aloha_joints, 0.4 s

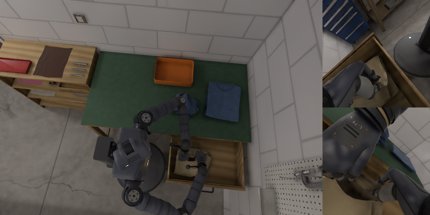R joints 71 19 -95 84 97 -38 -35, 489 83 789, 0 11 -99, 1 99 11, 0, tips 17 40 125, 21 53 126, 8 51 126, -13 48 122, -28 48 109. L joints 63 41 -89 121 68 -68 -11, 359 86 786, 1 32 -95, 2 95 32, 0, tips 13 -35 123, 21 -47 124, 3 -48 126, -13 -47 122, -28 -49 109. Torso joints 649. Base. Camera 223 -147 2361, -3 36 -93, 99 10 0
[1.106, 0.709, -1.547, 2.106, 1.188, -1.194, -0.198, 0.00, 0.013, -0.035, 0.123, 0.021, -0.047, 0.124, 0.003, -0.048, 0.126, -0.013, -0.047, 0.122, -0.028, -0.049, 0.109, 1.242, 0.336, -1.659, 1.474, 1.691, -0.669, -0.609, 0.00, 0.017, 0.040, 0.125, 0.021, 0.053, 0.126, 0.008, 0.051, 0.126, -0.013, 0.048, 0.122, -0.028, 0.048, 0.109, 0.649, 0.000, 0.000, 0.000]

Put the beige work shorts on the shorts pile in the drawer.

[1.094, 0.724, -1.558, 2.102, 1.178, -1.189, -0.210, 0.00, 0.021, -0.073, 0.102, 0.018, -0.024, 0.112, 0.006, -0.035, 0.118, -0.013, -0.048, 0.122, -0.028, -0.049, 0.109, 1.226, 0.317, -1.660, 1.454, 1.681, -0.653, -0.614, 0.00, 0.022, 0.084, 0.097, 0.019, 0.025, 0.112, 0.005, 0.038, 0.118, -0.013, 0.048, 0.122, -0.028, 0.049, 0.109, 0.649, 0.000, 0.000, 0.000]
